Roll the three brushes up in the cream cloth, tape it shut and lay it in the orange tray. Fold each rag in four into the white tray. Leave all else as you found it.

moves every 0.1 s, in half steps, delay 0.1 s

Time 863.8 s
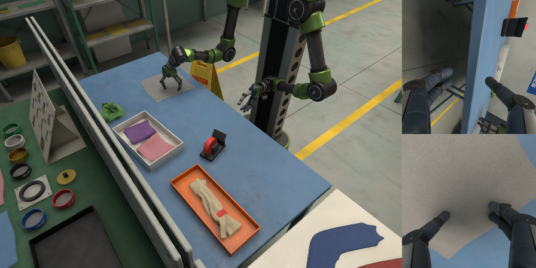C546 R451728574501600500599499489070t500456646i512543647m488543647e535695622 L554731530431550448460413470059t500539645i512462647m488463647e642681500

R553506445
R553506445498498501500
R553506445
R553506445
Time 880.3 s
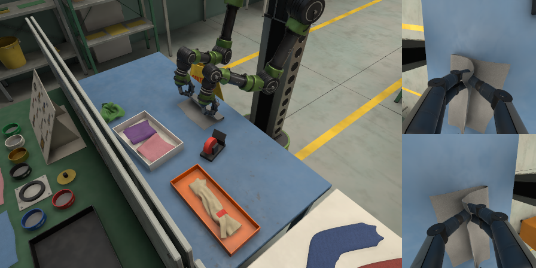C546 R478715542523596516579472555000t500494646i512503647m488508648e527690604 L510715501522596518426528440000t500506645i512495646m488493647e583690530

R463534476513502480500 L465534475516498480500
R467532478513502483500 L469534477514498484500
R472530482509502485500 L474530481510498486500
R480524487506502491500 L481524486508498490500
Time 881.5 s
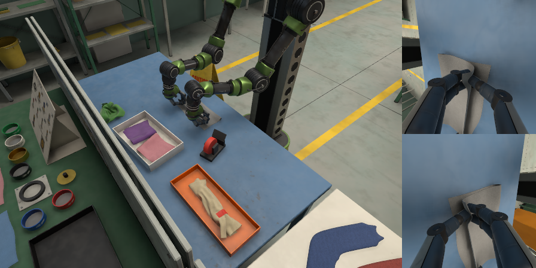C546 R468725535542586528572450549000t500494646i512503647m488508648e514681592 L500725493539586533434551445000t500506645i512495646m488493647e568681521

Rt500514492i500491495m500488494 Lt500487494i500509496m500511495
R500498500t500505496i500498498m500494497 L503498501t500497497i500502498m500504497
Rt500491499i500510500m500506499 Lt500508500i500492500m500494499
R500496500t500497499i500505500m500500499 L501496502t500504500i500496500m500498499
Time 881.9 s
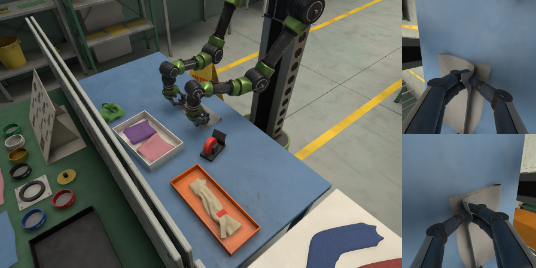C546 R468725535542586528572450549000t500493646i512504647m488508647e514681592 L500725493539586533434551445000t500507645i512494646m488493647e568681521

R500496500t500489500i500513500m500510500 L500496500t500512500i500488500m500489500
R500494500t500496500i500505500m500504500 L498494501t500505500i500495500m500495500
R499494498t500490500i500510500m500510500 L499494498t500510500i500490500m500490500
R496492498t500497500i500503500m500504500 L497492499t500504500i500496500m500496500
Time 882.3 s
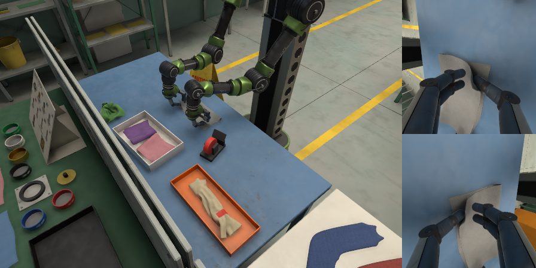C546 R468724535542587528572450548013t500484645i512514647m488514646e514681592 L500724493539586533434551445015t500516645i512485646m488485646e568681521

R494492494t500492500i500509500m500509500 L495492496t500508500i500492500m500492500
R491490494t500497500i500504500m500504500 L489490493t500504500i500496500m500496500
R485488488t500492500i500508500m500508500 L484488489t500506500i500493500m500493500
R480486487 L479484485
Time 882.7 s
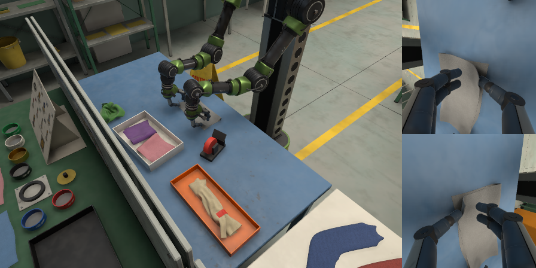C546 R466723533541587528572450548026t500478645i512521647m488521646e513680591 L498723492539586533434551445028t500524645i512478646m488478646e567680520

R475480483m500504500 L476480484t500503500
R475472483 L473474484
R478464483 L475466487
R483460487 L481460488
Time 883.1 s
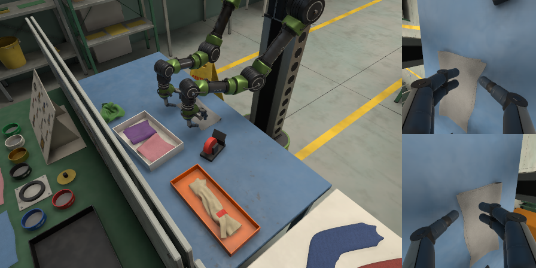C546 R462719530542587528572450548036t500473645i512526647m488526647e510676588 L494720489539586533434551445036t500527645i512474646m488474646e562676518

R490470492 L489468493
hold
hold
hold
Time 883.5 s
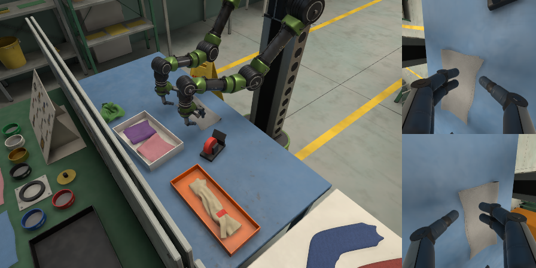C546 R460715529542587528572450548036t500473645i512526647m488526647e507674585 L492715488539586533434551445036t500527645i512474646m488474646e559674516

hold
R505494504498500501500 L502498503498498501500t500501500
R508492509498500504500m500501500 L503496505497496502500t500503500i500497500m500497500
R518486517494500509500 L505492508493492507500
R526482526492500514500i500501500 L507490512489488509500t500504500i500496500m500496500
R533478534488500519500 L509488518486482511500t500504500i500496500m500496500
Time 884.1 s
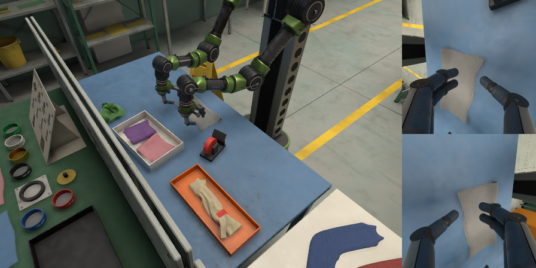C546 R461714530540588526573452549036t500473645i512526647m488526647e509675587 L492715488537587532434549442040t500529645i512472646m488472646e560675517

R538474538487500520500t500499500m500501500 L510486520485478514500t500504500i500496500m500496500
R539474539485500521500 L510486520484476515500t500504500i500495500m500495500
R540474541486500523500i500501500m500501500 L509486518484476515500t500504500
R540476541486500523500t500499500 L507488519482476513500t500505500i500495500m500495500
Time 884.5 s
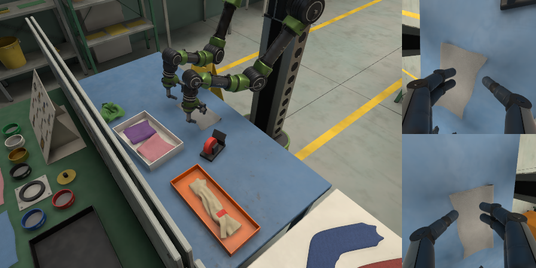C546 R466711535530593520577463552037t500472646i512527647m488527647e517683595 L493713491528592528438540433047t500533645i512468646m488468646e565680521

R542478540486500523500t500499500i500501500m500501500 L507490522484476512500
R541482538485500521500i500501500 L508494523483476511500t500506500i500494500m500494500
R540486536485500521500t500499500i500501500m500501500 L507498526482474509500t500504500i500496500m500496500
R540492536484500524500t500499500i500501500m500501500 L507502529484472508500t500506500i500494500m500494500
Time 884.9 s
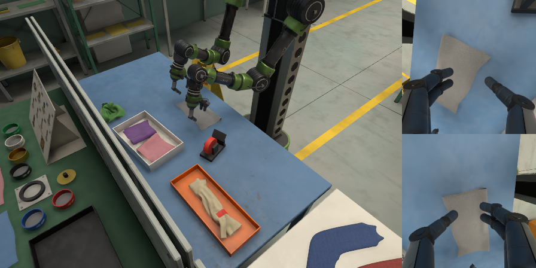C546 R472707541517598512581479555039t500471646i512528647m488528647e527690604 L493711494516596522446528421057t500538645i512464646m488464646e570683526

R540496534484500524500t500499500i500501500m500501500 L505506530484472508500t500503500i500496500m500496500
R540498534484500524500t500499500i500501500m500501500 L505508530484470505500t500506500i500494500m500494500
R539500532484500524500t500499500i500502500m500502500 L503510531484470505500t500503500i500496500m500496500
R539502532484500524500t500499500 L503510531484470505500t500506500i500494500m500494500
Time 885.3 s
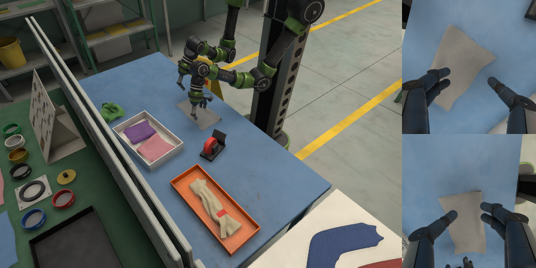C546 R479706548502600501583498556041t500470646i512529647m488529647e537695616 L494712499508599513460516410069t500544645i512458646m488458646e574686530

R542502533484500524500t500499500 L503510531484470505500t500503500i500496500m500496500
R542502533484500524500t500499500 L503510531484470505500t500506500i500494500m500494500
R543504534484500524500t500498500i500501500m500501500 L501512532484468505500t500504500i500497500m500497500
R543506534483500525500 L500512533486470504500t500507500i500494500m500494500
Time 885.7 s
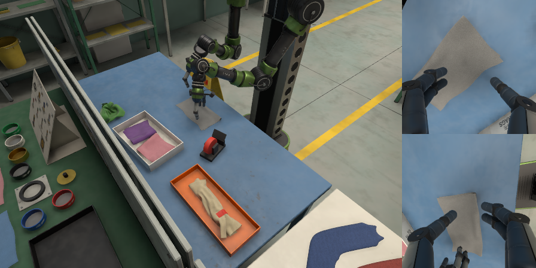C546 R484706552489599493582513555044t500469646i512530647m488530647e548696630 L494714503504600506475507403079t500548645i512453646m488453647e576688535

R547506537482500528500t500498500i500502500m500502500 L501514535488470503500t500504500i500496500m500496500
R551508539482500528500 L501516535489470502500t500506500i500493500m500493500
R554510541480498529500t500498500i500502500m500502500 L499518536492468503500t500503500i500496500m500496500
R557512542479498530500 L497520537496470500500t500506500i500494500m500494500
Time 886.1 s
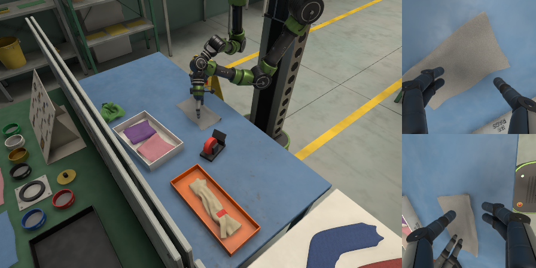C546 R492707559472594481578534552047t500467645i512531647m488531647e558694649 L494717510501600498495498400091t500555646i512446647m488446647e576688538

R561514544478498533500t500498500i500502500m500502500 L496520538497470499500t500504500
R564518545478498533500 L496520535500472500500t500507500i500494500m500494500
R564520545478496533500t500498500i500502500m500502500 L496522531500474500500
R564522545478496533500i500502500m500502500 L497524525503478501500t500503500
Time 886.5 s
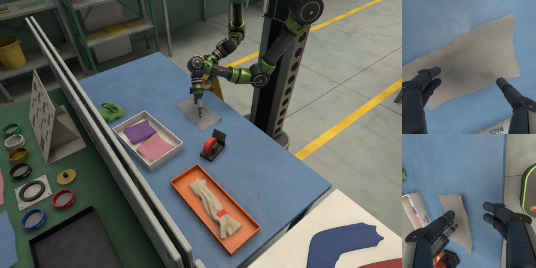C546 R501709565458586472571551548050t500466645i512533647m488533647e558685674 L493720515501600495511495401101t500560646i512441647m488441647e574687540

R563522543478496533500t500498500i500502500m500502500 L497522521503480501500
R558522539479496530500 L498520515506484501500i500499500m500499500
R550520535481498526500 L500516512506488501500
R538516526486498519500 L502512506506492501500
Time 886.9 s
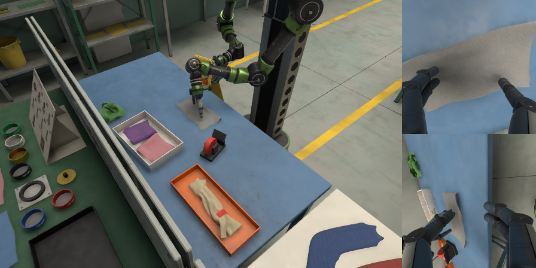C546 R512713574442571459557571541054t500464645i512535647m488535647e535677687 L492724520501600497525497403109t500564646i512438647m488438647e572686541

R528510518490500514500 L504508502
L503504501503498501500
R510502505
hold
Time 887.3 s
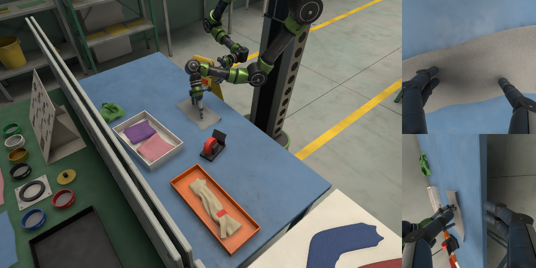C546 R517715577437562453550579536055t500463645i512535647m488535647e517675681 L492726521501600499529499404109t500564646i512437647m488437647e572686541

L503498501
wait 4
R503498498 L504498500
hold
hold
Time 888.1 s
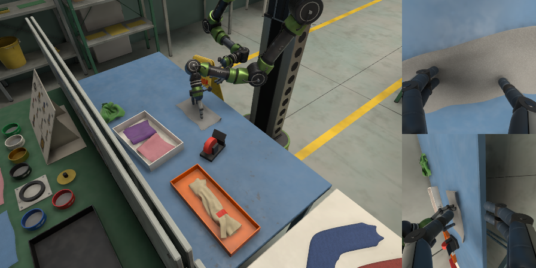C546 R517715578436562454550579536055t500463645i512535647m488535647e516676680 L492726521501600500529500404109t500564646i512437647m488437647e572686541

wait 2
L502504499
L502508499
L502510499
L503510498
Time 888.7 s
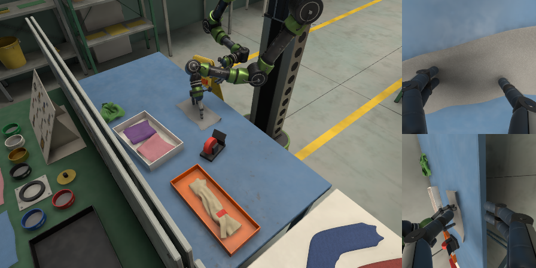C546 R517715577436562454550579536055t500463645i512535647m488535647e516676680 L492727521501600500529500404109t500564646i512437647m488437647e572686541

L504508500
L503504501
L503502501
L502502499500502500500
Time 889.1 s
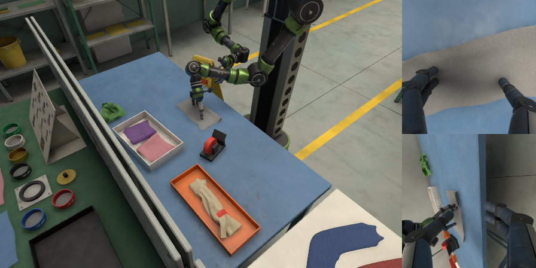C546 R517715578436562454550579536055t500463645i512535647m488535647e516676680 L492728521501600500529500404110t500564646i512437647m488437647e572686541

L502504499500506500500
L503504501500514500500
L503504501500520500500
L504502500498524501500i500501500m500501500
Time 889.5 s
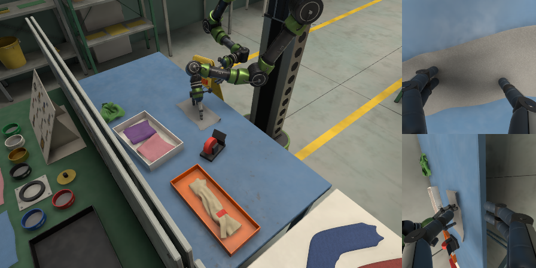C546 R517715578436562454550579536055t500463645i512535647m488535647e516676680 L492728521500600500525500403110t500564646i512437647m488437647e572686541

L504504500498526501500
L504504500500528500500
L503504501499530498500
L503504501499534498500
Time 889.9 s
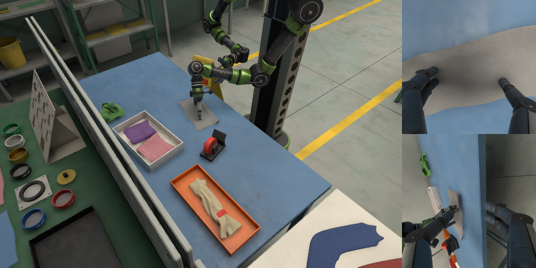C546 R517715578436562454550579536055t500463645i512535647m488535647e516676680 L492728521500600500510500400110t500564646i512437646m488437646e575688541

L503504501500536500500
L504504500500536500500
L507504500498538501500
L508504502498540501500
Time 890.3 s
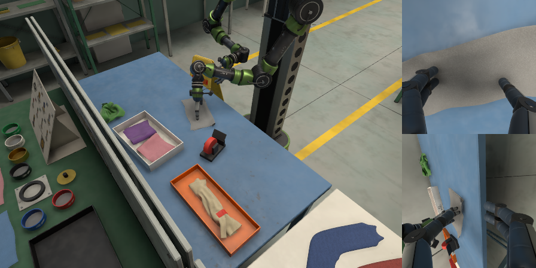C546 R517715578436562454550579536055t500463645i512535647m488535647e516676680 L492728521501600500490500401110t500564645i512437646m488437646e578689541

L510506505500540500500
L514504508500540500500
L518504510500542500500t500499500i500502501
L521504510498542501500
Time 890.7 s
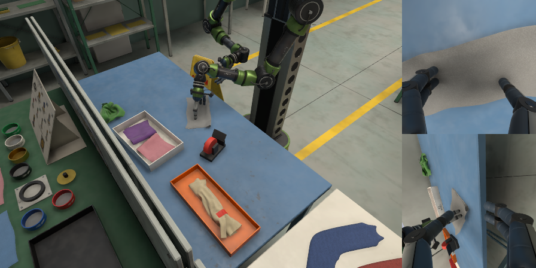C546 R517715578436562454550579536055t500463645i512535647m488535647e516676680 L493728522500600500467500405110t500564645i512437646m488437646e582691541

L522504512498542501500m500501501
L526506514500542500500
L527506516500542500500
L528504515498542501500
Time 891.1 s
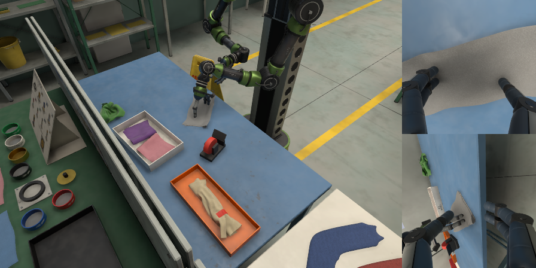C546 R517715578436562454550579536055t500463645i512535647m488535647e516676680 L496728524500600500448500415110t500564645i512437647m488437647e589693542

L528504515498542501500i500501500m500501500
L530506517498542501500
L530506517498540501500m500501500
L528504515498538501500
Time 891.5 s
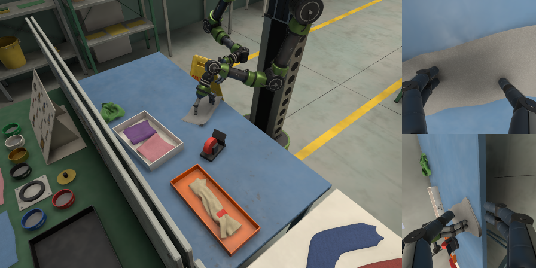C546 R517715578436562454550579536055t500463645i512535647m488535647e516676680 L501728527501600500427500432109t500564645i512438647m488438647e596694542

L528504515500536500500
L527506513500536500500
L525504513501534502500
L522504512499532503500
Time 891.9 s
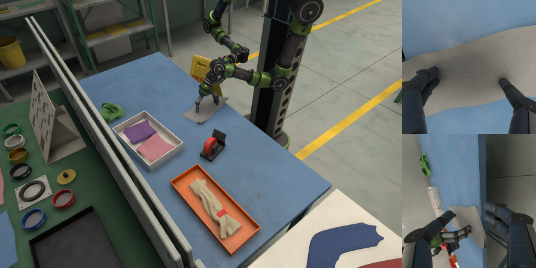C546 R517715578436562454550579536055t500463645i512535647m488535647e516676680 L504728529501600500416501446109t500564645i512438647m488438647e602695542

L521506510499530503500
L517506508498528501500i500499500
L515506505500524500500
L509504504500520500500
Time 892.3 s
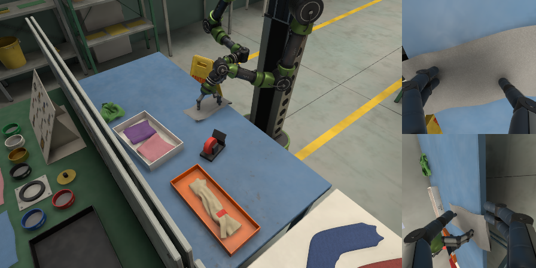C546 R517715578436562454550579536055t500463645i512535647m488535647e516676680 L507728531500600500407500462109t500564645i512438647m488438647e606696542

L508504502501514502500
L506504501t500499501m500500501
hold
L503504501498502501500
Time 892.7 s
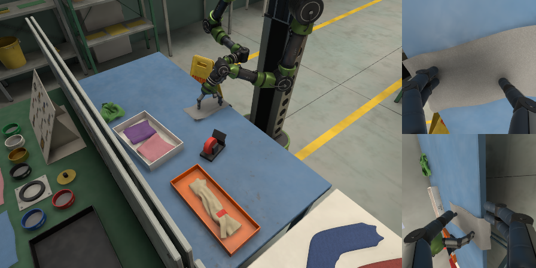C546 R517715578436562454550579536055t500463645i512535647m488535647e516676680 L508728531500600500404500471110t500564646i512437647m488437647e607696542

Lm500501500
Li500501500
Lt500497501i500503501
R504500500 L504502500t500492501i500507501m500506501
R505502497498498501500 L506498501t500488502i500510502m500509502
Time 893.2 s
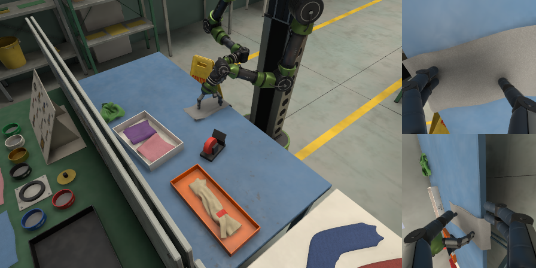C546 R517715578436562454550579536055t500463645i512535647m488535647e516676680 L508728532500600499404500471109t500563646i512437647m488437647e607696542

R508504495497496499500 L510488501499498503500t500490501
R511508491496494500500 L513476501500496507500t500495500i500506500m500505500
R512512490496492500500i500501500m500501500 L517466501498494511500t500499499
R515514486493490500500 L524460501496490517500t500509498i500493498m500495498
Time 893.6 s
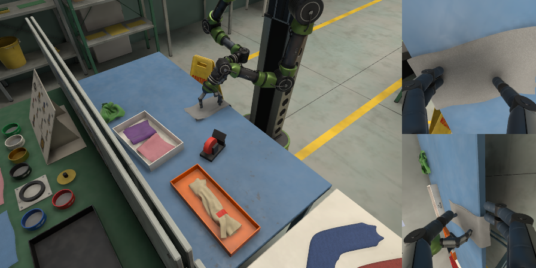C546 R518716576437561451549579536055t500463645i512535647m488535647e516676679 L509726532498600499405498470090t500553647i512447648m488445648e609696542

R515512486493490500500 L531462504496488519500t500507499i500495499m500496499
R515512486493492500500 L538468504496486524500t500505499
R513510487494492502500t500499500i500501500m500501500 L544472505495484527500t500497500i500503500m500502500
R511508488 L545476504494482528500t500490501i500508501m500507501
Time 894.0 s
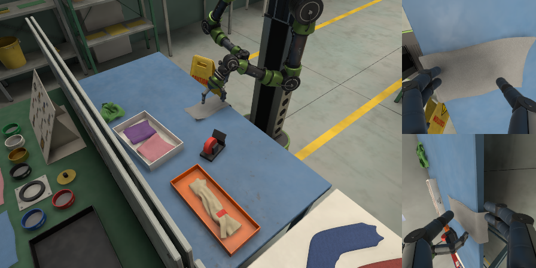C546 R521719574440559445547581535055t500463645i512536647m488536647e515676678 L514720532486599496408486463101t500559646i512442647m488442647e617696543

R510508489496494500500 L546478506495482529500t500499500i500501500m500500499
R510510489496494500500 L546482506495484529500t500495500i500504500m500505500
R510510489494494502500t500499500i500501500m500501500 L545486507495486529500t500500499m500502499
R510510486 L546490509493486530500t500498500m500503500
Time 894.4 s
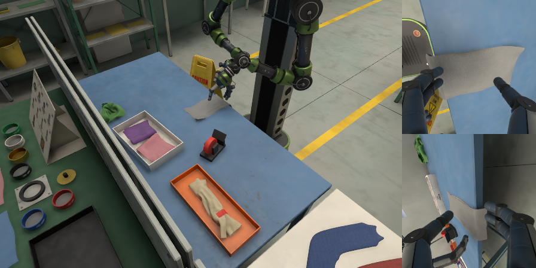C546 R522720572442557442546582534056t500463645i512536647m488536646e515677677 L521716533470595491416469455091t500554646i512447647m488446647e633695542

R510510486496494500500 L545496512491490531500t500492500i500507500m500507500
R512512485496494500500 L545504514491492531500t500499500i500501500m500502500
R512512485494494502500 L543512515490496532500t500494500i500505500m500506500
R511514484494494502500 L542518518490498532500t500499499i500502500m500503500
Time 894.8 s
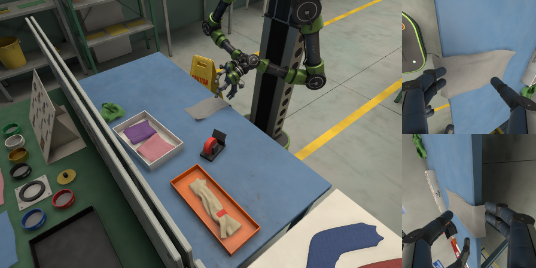C546 R524722570443555439544583534058t500462645i512537647m488537646e516678676 L527715535456589485425455452081t500549646i512451647m488451647e648690536

R511514484494494502500 L541522519487502532500i500502500
R511516484496494500500 L540524522487502532500t500492499i500507500m500507500
R510514482496494500500t500499500i500501500m500501500 L537528521487504532500t500495500i500505500m500505500
R510516482496494500500 L534532521488504534500
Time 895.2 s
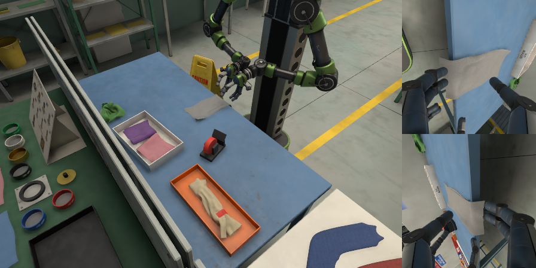C546 R526724567445552434542585532058t500462645i512537647m488537646e517680675 L535719538439576478437436456072t500545645i512455647m488456646e658684524

R512518481496494500500 L532536517485502533500t500498500
R513522480496494500500 L530540517485502533500t500492500i500505500m500506500
R510522479496496500500 L524542516484502531500t500499500i500501500m500501500
R509522480497498502500 L517542513484502527500t500494500i500505500m500506500
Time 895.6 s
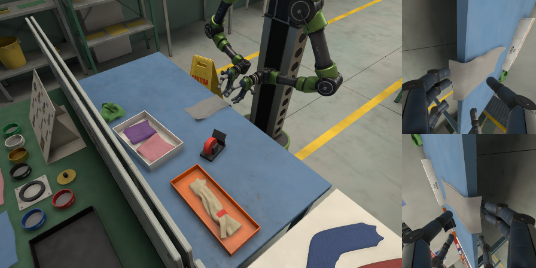C546 R528728563447550431541586531059t500461645i512537646m488537646e520681673 L540725541425561473450422463063t500539645i512459647m488460647e655681511

R508518483 L514538510487500520500t500501500i500502500m500501500
R507514489498500501500 L509528506491500515500
R506508494 L505518504
R503504498 L504508502498500504500
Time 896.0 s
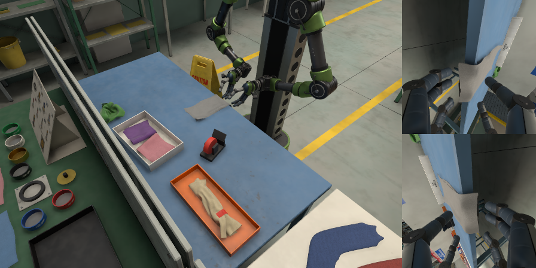C546 R529731560447549430540587530059t500461645i512537646m488537646e522684670 L542730543419550469459414469060t500538645i512461647m488462647e647683506

L501502502
hold
hold
hold
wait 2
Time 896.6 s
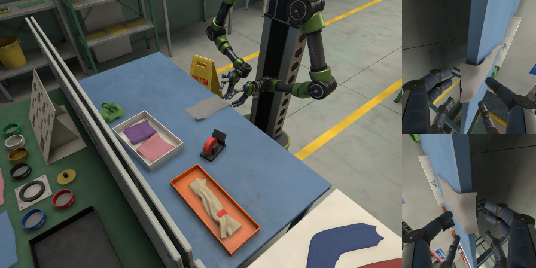C546 R529731560447549430540587530059t500461645i512537646m488537646e523684670 L542731543418548469460413470060t500539645i512461647m488462647e646683506

R498500501
L498502501
hold
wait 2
R497502499 L499502498
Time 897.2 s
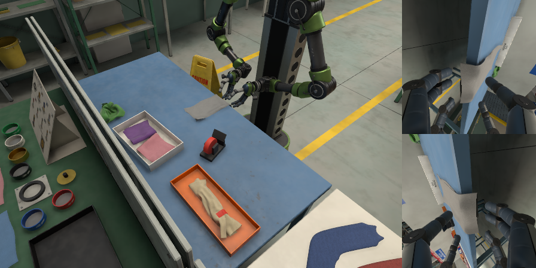C546 R529731560447549430540587530059t500461645i512537646m488537646e523684670 L542732543418548469460413470060t500539645i512461647m488462647e646684507

R496504498 L498504497
R491510494 L491508494
R486514490 L487512491
R480516487 L481514486499500498500
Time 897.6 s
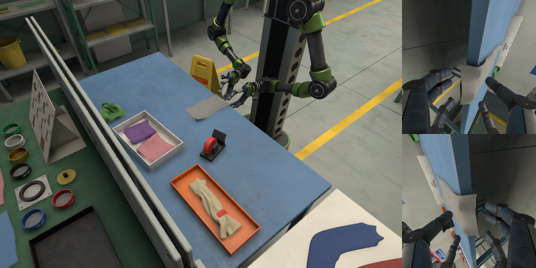C546 R528732559447549430540587530059t500461645i512537646m488537646e524684670 L541733542418548469460413470060t500539645i512461647m488462647e646684508

R476516484500498500500 L478514483
R474512481 L473510479
R474508481 L471506480t500499500m500501500
R475500483 L474500481i500501500
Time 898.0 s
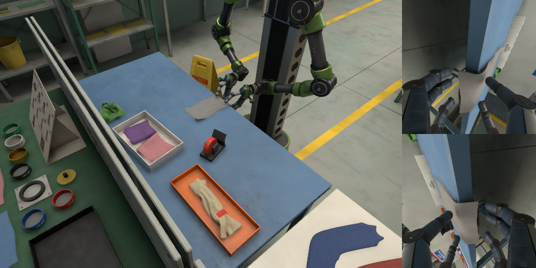C546 R524735557448549430540587530059t500461645i512537646m488537646e531685673 L537735540418549469460413471060t500539645i512461647m488462647e650685514

R480498487t500503500i500497500m500497500 L480498484t500497500i500504500m500504500
R489496493t500505500 L489496490t500496500m500503500
R499494498t500503500i500497500 L499494498t500497500m500503500
R507494503t500503500i500498500m500498500 L505494504t500497500m500502500
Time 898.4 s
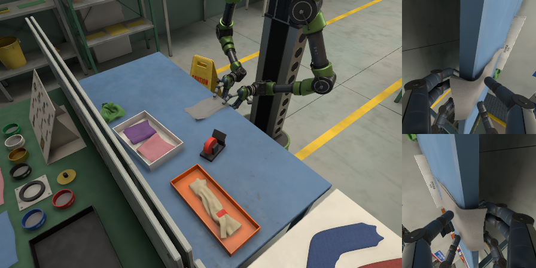C546 R521735554448549430540587530054t500464645i512535647m488535646e537685674 L534735537418549469460413470055t500536645i512464647m488465647e653685520

R509494506t500508498i500493499m500493499 L509494506t500492499i500506499m500506499
R510494508t500505500i500495500m500495500 L510494508t500495500i500505500m500505500
R510494508t500505500i500495500m500495500 L510494508t500495500i500505500m500505500
R509494506t500502501i500496501m500496501 L509496506t500497500i500505500m500504500
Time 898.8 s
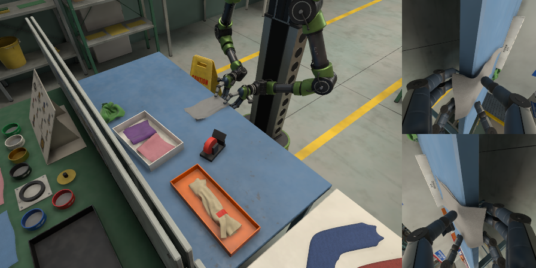C546 R522734555448549430540587530043t500470645i512530646m488530646e535685674 L535734538418549469460413470044t500530645i512469647m488469646e653685518

R508496505t500502500i500498500m500498500 L508496505i500502500m500501500
R508496505t500508498i500494499m500494499 L506496506t500492498i500506499m500506499
R505496504t500504500i500495500m500495500 L506494506t500496500i500505500m500504500
R505494504t500504500 L505494504t500497501i500505500m500504500
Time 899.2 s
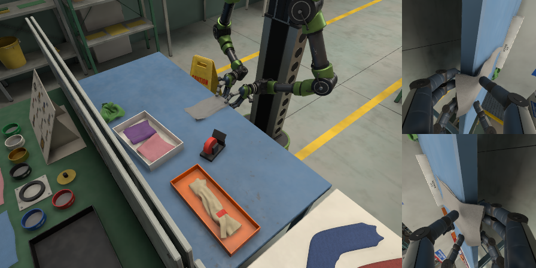C546 R523733556448549430540587530034t500475644i512526646m488526646e533685674 L536733539418549469460413470035t500525644i512473646m488473646e652684516

R504494502t500502501i500496500m500496500 L504494502t500498501i500504500m500504500
R504494502t500503501i500495500m500496500 L504496502t500497500i500505500m500504500
R504496502t500504501i500495500m500495500 L504496502t500495500
R504496502t500504500i500496500m500496500 L504496502i500504500m500504500
